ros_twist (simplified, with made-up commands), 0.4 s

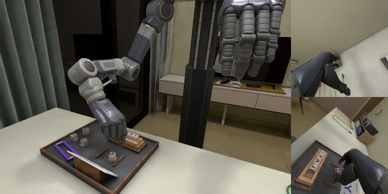R 502 -243 80, 0 -1 -100, 31 95 -1, 22, tips 15 21 124, 15 73 126, 6 43 74, -10 40 66, -22 39 59. L 583 35 354, 0 0 -100, -100 0 0, 96, tips 15 12 123, 21 -106 124, 4 -106 125, -13 -107 122, -28 -104 102. Base. Camera 910 -11 395, -90 -28 -34, -31 95 2

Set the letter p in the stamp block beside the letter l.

right_twist: {linear: {x: 0.034, y: 0.003, z: -0.021}, angular: {x: 0.00, y: 0.01, z: 0.69}}
right_gripper: {position: 0.022}
right_thumb: {thumb_x: 0.000, thumb_y: 0.000, thumb_z: 0.000}
right_index: {index_x: 0.000, index_y: 0.000, index_z: 0.000}
right_middle: {middle_x: 0.000, middle_y: 0.000, middle_z: 0.000}
right_ring: {ring_x: 0.000, ring_y: 0.000, ring_z: 0.000}
right_little: {little_x: 0.000, little_y: 0.000, little_z: 0.000}
left_twist: {linear: {x: 0.000, y: 0.000, z: 0.000}, angular: {x: 0.00, y: 0.00, z: 0.00}}
left_gripper: {position: 0.096}
left_thumb: {thumb_x: 0.000, thumb_y: 0.000, thumb_z: 0.000}
left_index: {index_x: 0.000, index_y: 0.000, index_z: 0.000}
left_middle: {middle_x: 0.000, middle_y: 0.000, middle_z: 0.000}
left_ring: {ring_x: 0.000, ring_y: 0.000, ring_z: 0.000}
left_little: {little_x: 0.000, little_y: 0.000, little_z: 0.000}
cmd_vel: {linear: {x: 0.000, y: 0.000}, angular: {z: 0.000}}
